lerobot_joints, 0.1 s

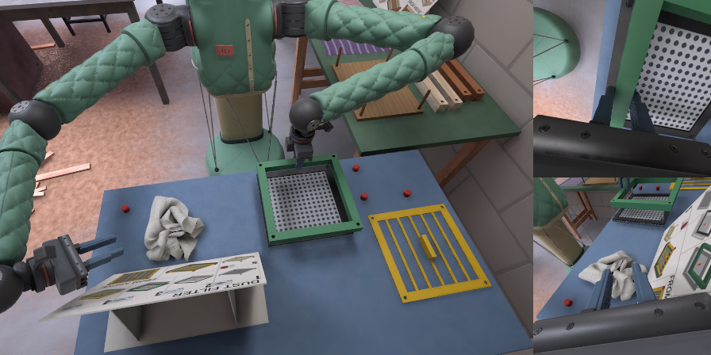R joints 86 46 -78 61 143 -108 -93, 877 -368 203, -45 74 -50, 85 52 0, 30. L joints 106 46 -105 123 98 -81 164, 635 137 98, -1 0 -100, 100 -1 -1, 24. Torso joints 527. Base. Camera 1159 -60 833, -54 10 -83, 17 99 0
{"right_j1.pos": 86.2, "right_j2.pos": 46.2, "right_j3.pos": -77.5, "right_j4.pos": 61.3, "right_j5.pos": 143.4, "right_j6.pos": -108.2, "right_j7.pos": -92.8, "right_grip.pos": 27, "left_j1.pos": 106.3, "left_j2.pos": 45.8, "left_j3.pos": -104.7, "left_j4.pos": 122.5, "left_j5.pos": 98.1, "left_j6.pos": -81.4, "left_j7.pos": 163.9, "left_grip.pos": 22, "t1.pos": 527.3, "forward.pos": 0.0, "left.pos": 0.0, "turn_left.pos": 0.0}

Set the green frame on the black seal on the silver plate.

{"right_j1.pos": 86.2, "right_j2.pos": 46.2, "right_j3.pos": -77.5, "right_j4.pos": 61.2, "right_j5.pos": 143.4, "right_j6.pos": -108.3, "right_j7.pos": -92.8, "right_grip.pos": 27, "left_j1.pos": 106.3, "left_j2.pos": 46.5, "left_j3.pos": -104.9, "left_j4.pos": 124.9, "left_j5.pos": 97.1, "left_j6.pos": -80.9, "left_j7.pos": 165.6, "left_grip.pos": 0, "t1.pos": 527.4, "forward.pos": 0.0, "left.pos": 0.0, "turn_left.pos": 0.0}
